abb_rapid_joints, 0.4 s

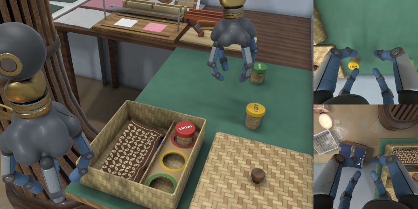R joints 102 73 -108 124 66 -84 -16, 424 -521 168, 0 1 -100, 75 66 1, 50, tips 0 -35 179, 35 0 179, 0 35 179, -35 0 179. L joints 30 78 -106 96 67 -72 24, 701 55 149, 16 -1 -99, -66 74 -12, 72, tips 0 46 179, 46 0 179, 0 -46 179, -46 0 179. Torso joints 451. Base. Camera 739 -828 648, -26 76 -60, 95 32 0
T_ROB_R: MoveAbsJ [101.6,73.3,-108.3,123.5,66.0,-84.3,-15.9], vmax, fine, tool0;
T_ROB_R: g_MoveTo 50.0;
T_ROB_R: Set_thumb [0.0,-34.8,178.8];
T_ROB_R: Set_index [35.0,0.3,179.1];
T_ROB_R: Set_middle [-0.2,34.7,178.8];
T_ROB_R: Set_ring [-34.6,-0.2,178.7];
T_ROB_L: MoveAbsJ [29.5,77.8,-106.1,95.9,66.8,-71.8,24.2], vmax, fine, tool0;
T_ROB_L: g_MoveTo 71.8;
T_ROB_L: Set_thumb [0.0,45.6,179.1];
T_ROB_L: Set_index [45.9,-0.3,179.1];
T_ROB_L: Set_middle [-0.3,-45.8,179.2];
T_ROB_L: Set_ring [-45.6,0.3,179.0];
Set_torso [450.8];
Set_base [0.0,0.0,0.0];

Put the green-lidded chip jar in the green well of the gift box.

T_ROB_R: MoveAbsJ [101.6,73.3,-108.4,123.4,65.9,-84.2,-15.9], vmax, fine, tool0;
T_ROB_R: g_MoveTo 49.8;
T_ROB_R: Set_thumb [0.0,-34.4,179.0];
T_ROB_R: Set_index [35.1,0.3,179.0];
T_ROB_R: Set_middle [-0.2,34.8,178.7];
T_ROB_R: Set_ring [-34.8,-0.2,178.7];
T_ROB_L: MoveAbsJ [37.8,78.2,-106.3,92.9,69.8,-67.9,12.7], vmax, fine, tool0;
T_ROB_L: g_MoveTo 71.9;
T_ROB_L: Set_thumb [0.0,45.2,179.1];
T_ROB_L: Set_index [45.4,-0.3,179.4];
T_ROB_L: Set_middle [-0.3,-45.4,179.1];
T_ROB_L: Set_ring [-45.7,0.3,179.0];
Set_torso [451.7];
